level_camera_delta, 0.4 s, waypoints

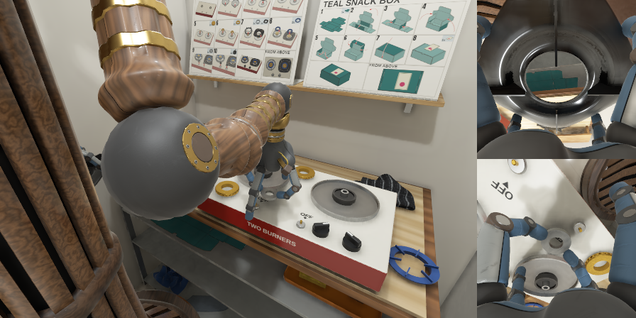R 88 430 590, -1 100 1, -83 -1 55, 45, tips 0 -33 164, 116 0 177, 0 32 164, -116 0 177. L -561 418 665, 12 98 13, -99 12 -5, 195, tips 0 126 167, 127 0 167, 0 -127 168, -127 0 167. Base. Camera 1362, -1 47 88, 100 1 0

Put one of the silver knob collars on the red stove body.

R526521475500501499485t500509494i500500500m501488493r500500500 L500499500500500500500t494459511i433499513m501565513r563500512
